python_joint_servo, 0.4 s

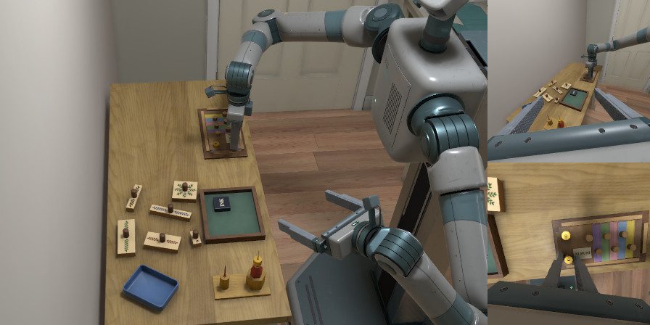R joints 57 45 -70 121 -112 98 84, 492 -217 39, 0 -1 -100, -23 -97 0, 29. L joints -8 53 44 133 -65 79 -23, 409 339 328, 45 -79 -40, -85 -52 5, 128. Torso joints 755. Base. Camera 719 1203 1319, -13 -71 -69, -99 13 6
right.servo_j([1.001, 0.790, -1.221, 2.118, -1.951, 1.711, 1.463])
right.gripper.move(0.029)
left.servo_j([-0.141, 0.926, 0.771, 2.322, -1.126, 1.386, -0.399])
left.gripper.move(0.128)
torso.move(0.755)
base.move(0.000, 0.000, 0.000)

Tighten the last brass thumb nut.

right.servo_j([1.027, 0.796, -1.253, 2.118, -1.940, 1.691, 1.134])
right.gripper.move(0.019)
